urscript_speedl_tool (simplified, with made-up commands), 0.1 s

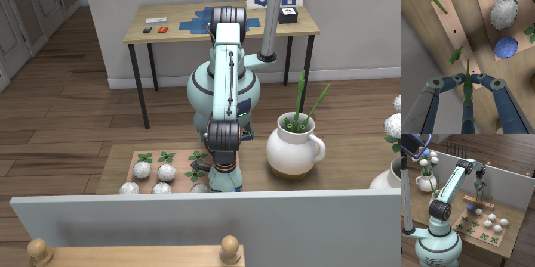R 28 764 629, 1 100 1, 82 -1 57, 7, tips 0 -13 146, 10 7 146, -8 5 145. Base. Camera 930, -4 63 78, 100 6 0

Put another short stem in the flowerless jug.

speedl(in_tool([-0.003, 0.000, -0.113, 0.00, 0.00, 0.00]), a=5)
rq_move(255)
set_thumb([0.000, 0.000, 0.000])
set_index([0.000, 0.000, 0.000])
set_middle([0.000, 0.000, 0.000])
set_base([0.000, 0.000, 0.00])
